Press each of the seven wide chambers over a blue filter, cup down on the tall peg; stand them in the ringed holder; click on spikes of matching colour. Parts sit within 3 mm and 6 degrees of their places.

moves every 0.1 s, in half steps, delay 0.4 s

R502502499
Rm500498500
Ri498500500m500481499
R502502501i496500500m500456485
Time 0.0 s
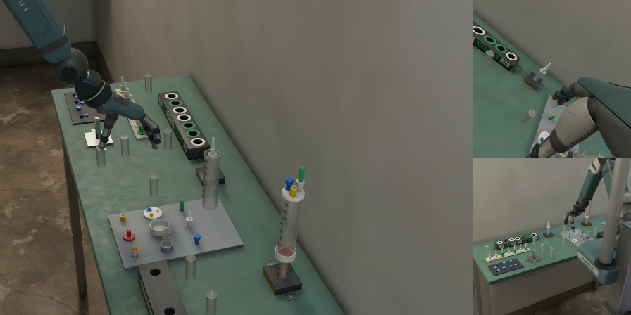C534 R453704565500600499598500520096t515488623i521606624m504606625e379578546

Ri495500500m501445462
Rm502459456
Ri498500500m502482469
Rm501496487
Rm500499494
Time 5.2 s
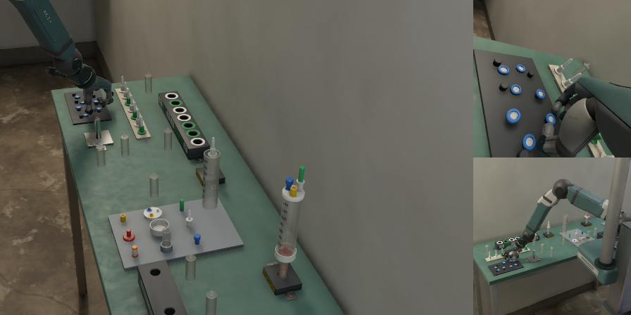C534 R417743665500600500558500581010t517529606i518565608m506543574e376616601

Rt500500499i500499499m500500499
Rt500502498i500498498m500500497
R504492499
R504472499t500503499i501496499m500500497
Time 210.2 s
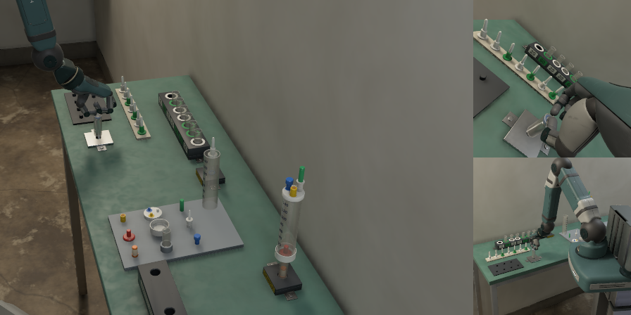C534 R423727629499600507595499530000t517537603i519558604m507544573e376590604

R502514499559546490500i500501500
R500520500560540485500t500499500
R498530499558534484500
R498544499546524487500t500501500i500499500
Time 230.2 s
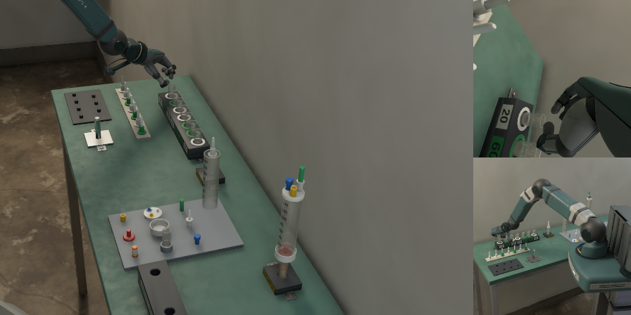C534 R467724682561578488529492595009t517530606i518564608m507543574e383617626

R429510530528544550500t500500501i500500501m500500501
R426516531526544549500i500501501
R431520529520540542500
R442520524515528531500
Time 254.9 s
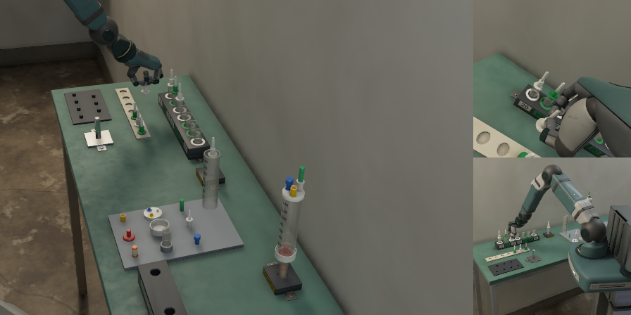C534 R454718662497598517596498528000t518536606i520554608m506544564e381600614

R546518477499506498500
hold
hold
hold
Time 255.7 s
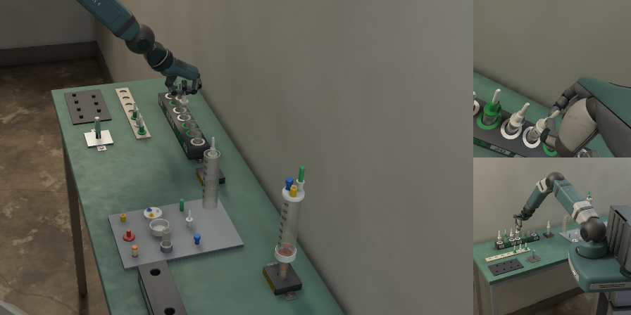C534 R480719650502598518599495516000t517536606i519554608m506545563e390611608

R501514502
R501518502499500498500
R501518502
R500518500
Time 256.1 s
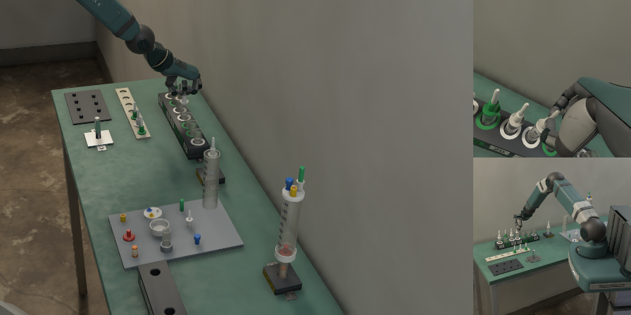C534 R480719650502598518599495516000t517536606i519554608m506545563e390611608

R500520500500500500500
hold
hold
R500512500
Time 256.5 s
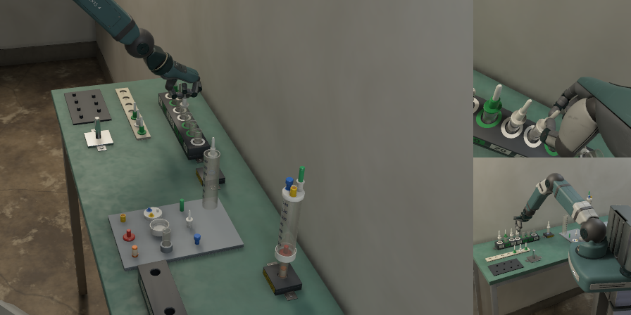C534 R480722650503598518598494517000t517536606i519554608m506545563e391613608

hold
hold
hold
R501506502i501495497
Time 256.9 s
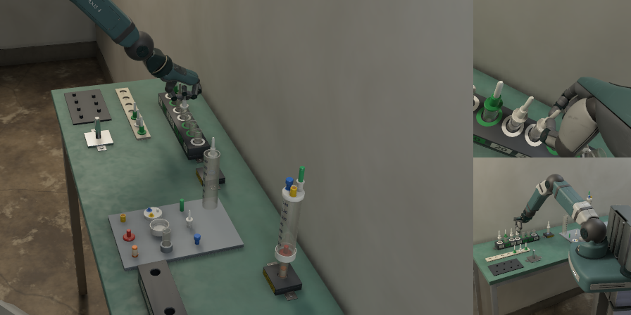C534 R480723650503598518598494517000t518536606i519554608m506545563e391614608

R501500502t500502500i500498499
Rt500499500i500501500
R500498500t500497500i500503500
R500478500t500495500i499504500
R500456500t500494502i499508500m500499504
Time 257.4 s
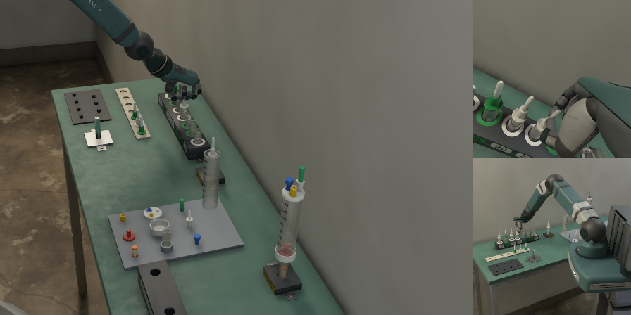C534 R480723650503598518598494517000t518536606i519554608m506545563e391614608

R490454503t500498500i499506500m500500506
R473466507500498500500m500500506
R444484514499494502500m500500506
R416500519499492504500m500499504
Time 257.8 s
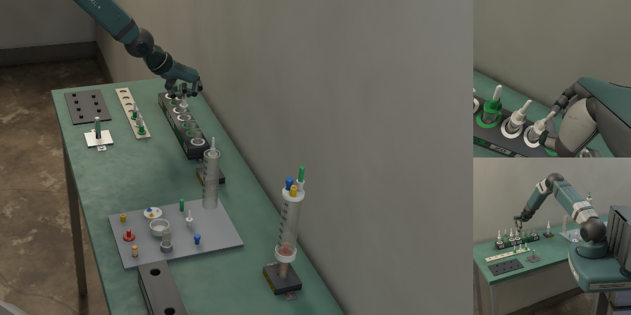C534 R480719650503598518598494517004t517532606i518558608m506545563e391612608

R398514522499490504500m500499504
R395526525500490506500m500500502
R401544525498490507500
R413560522498490507500m500500501
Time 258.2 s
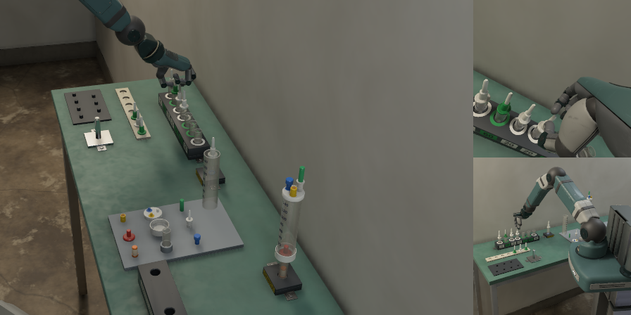C534 R472713652502598518598495519008t517531606i518563608m506544571e386604608

R438566517
R466560512
R487538506501498502500
hold
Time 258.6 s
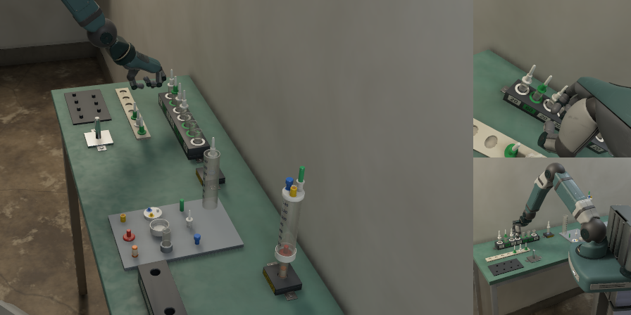C534 R451720656497598517596498526007t517531606i518563608m506544574e380598611

hold
hold
R500514500
R500526500
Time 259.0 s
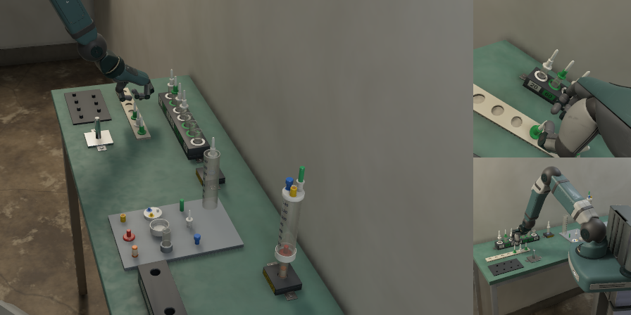C534 R444729658495598517596500529007t517531606i518563608m506543574e381602615

R500536500
R502538499
R502534499500500500500
R502524499
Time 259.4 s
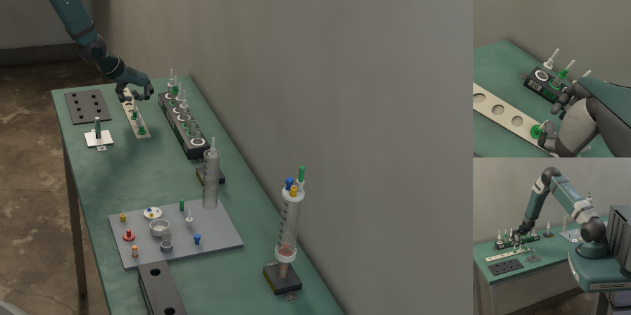C534 R444731658495598517596500529007t517531606i518563608m506543574e382603615

R500514500
hold
hold
Rt500505501i501495500
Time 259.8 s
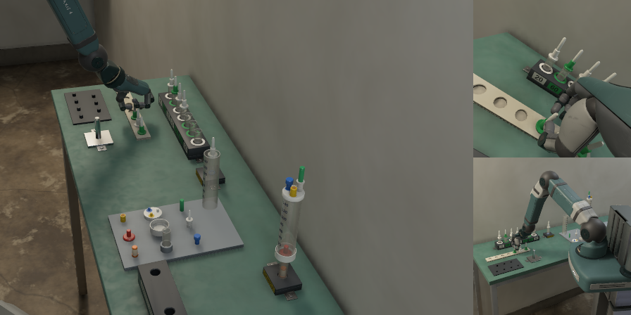C534 R444737658495598517596500529007t517531606i518563608m506543574e384608617

hold
Rt500504500i501494500
Ri500494500
Ri500495500
Rt500497499i500499499
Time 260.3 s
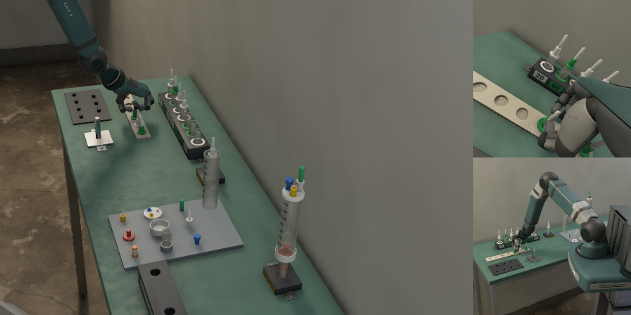C534 R444738658495598517596500529007t517532606i518563608m506543574e385609617

Rt501500499i501498498m500500499
Rt501503498i501497497m500500497
R500498500t501504498i501495497
R500482500m500500497
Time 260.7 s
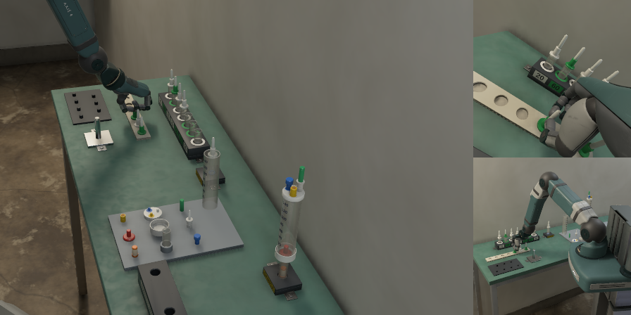C534 R444738658495598517596500529000t517536607i518556609m506543574e385609617

R504462499t500504498i501495498m500500497
R519436493500502500500m500500497
R539420485501506498500i501495498m500500497
R563426472501510498500t500505498m500500497
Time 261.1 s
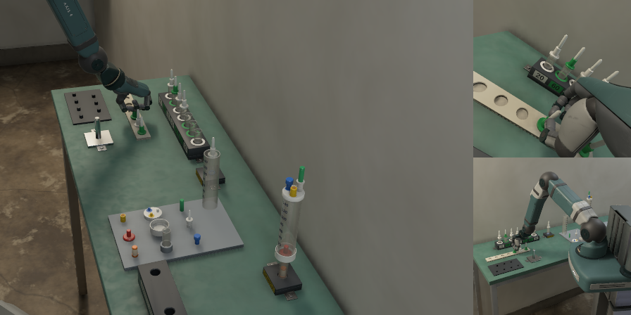C534 R444738658495598517596500529000t518535606i519555607m506543572e385609617

R579442464499512498500i500494497m500500497
R592462458499512498500
R600478456501514496500m500500497
R601494453501514496500
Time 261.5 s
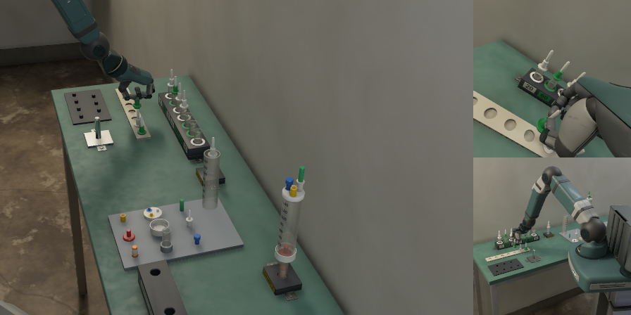C534 R448726656496598517596499527000t518536605i520554607m506544568e382601613

R597502454501512496500
R581514461499510498500m500501499
R560518471499508498500
R533514483
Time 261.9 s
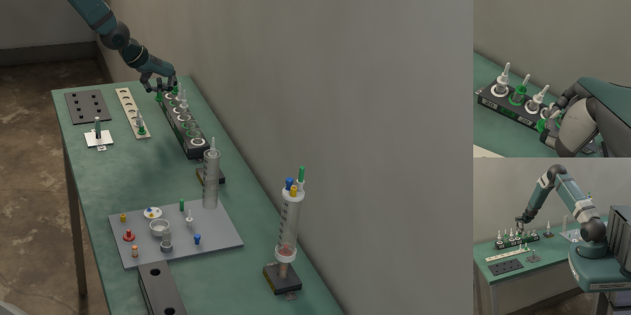C534 R466717648499598518598497518000t518536606i519554608m507544565e384601607

hold
hold
hold
R500508500499496496500
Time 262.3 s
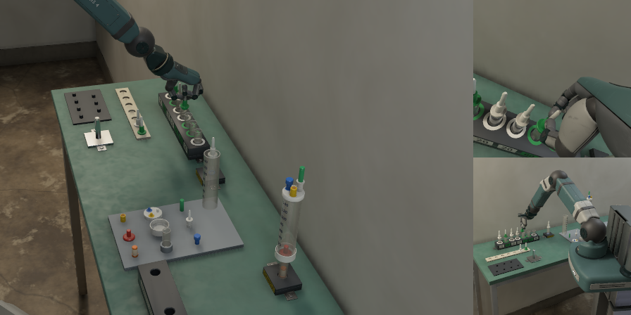C534 R483718641502598518599496511000t518536606i519554608m507544563e391610604

R499514502498494492500
R499518502
R498518501499498498500
R500520500
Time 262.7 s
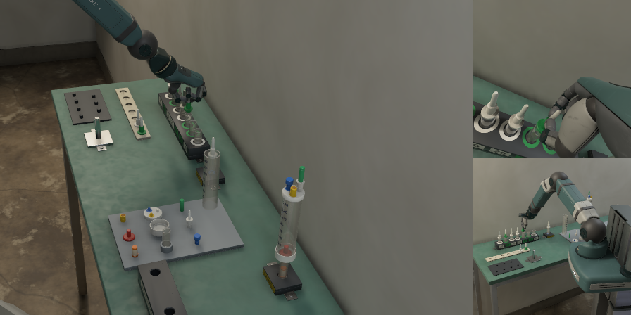C534 R484719639503598518599495510000t518536606i519554608m507545563e392611603

R500520500
R500514500
hold
hold
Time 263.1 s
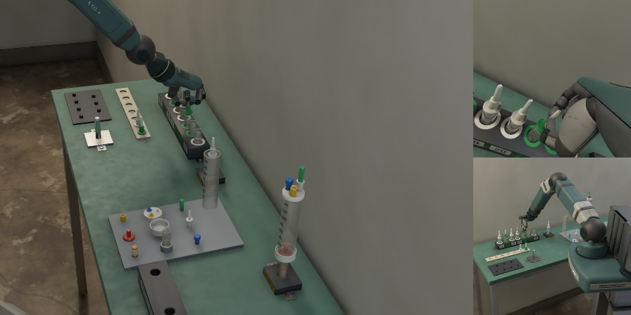C534 R484721640506598517599492513000t518536606i519554608m507545563e392612604

R501506502t501504499i501496498
R501500502t500501500i500498500
Rt500499500i500501500
R500496500t500497500i500503500
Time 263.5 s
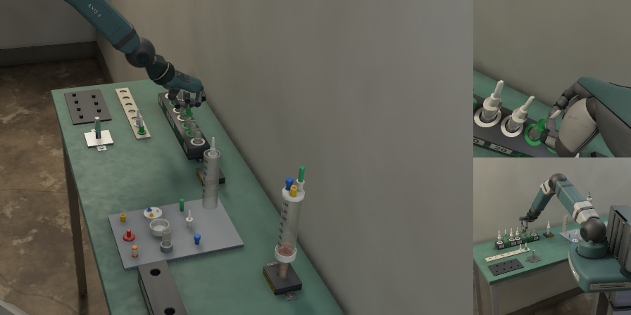C534 R484723639506598517599492513000t518536605i519554608m507545563e393613604

R500478500t500495500i499505499
R500458500t500494501i499508500m500499505
R492454500t500499501i499506500m500500506
R479466500m500500507
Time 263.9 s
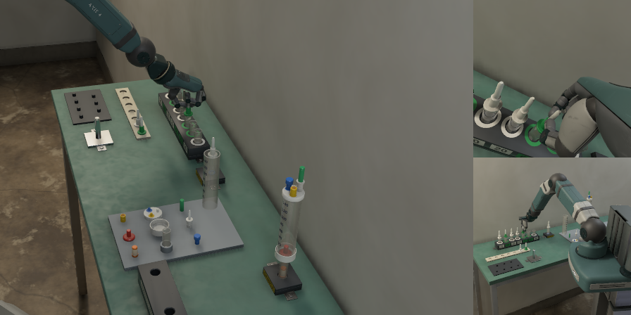C534 R484723640506598517599492513000t518535606i519555608m507545563e393613604

R452484499499498502500m500500506
R424500496499498504500m500499505
R405514495500498506500m500500502
R401528496500500508500m500500502
